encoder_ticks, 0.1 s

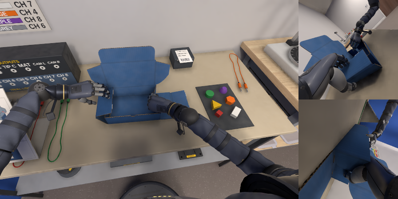R joints 7 32 -36 109 24 -20 -71, 540 -98 52, 93 -1 -36, 2 100 0, 0, tips 16 39 124, 17 52 125, 6 45 63, -10 43 56, -22 42 51. L joints 31 39 -32 83 107 -64 -83, 542 149 80, 21 -45 -87, -1 89 -46, 65, tips 15 -7 124, 21 -87 125, 4 -87 125, -13 -87 122, -27 -89 109. Torso joints 754. Camera 120 -11 616, 58 -9 -81, -15 -99 0
2123,2416,1639,3285,2326,1818,1237,0,16,39,124,17,52,125,6,45,63,-10,43,56,-22,42,51,2398,2488,1681,2996,3267,1319,1098,65,15,-7,124,21,-87,125,4,-87,125,-13,-87,122,-27,-89,109,754

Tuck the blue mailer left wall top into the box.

2124,2416,1632,3268,2326,1843,1229,0,21,64,113,21,30,114,6,45,63,-10,43,56,-22,42,50,2413,2468,1674,2972,3276,1293,1079,41,15,-20,124,21,-74,125,4,-74,125,-13,-75,122,-28,-78,109,753
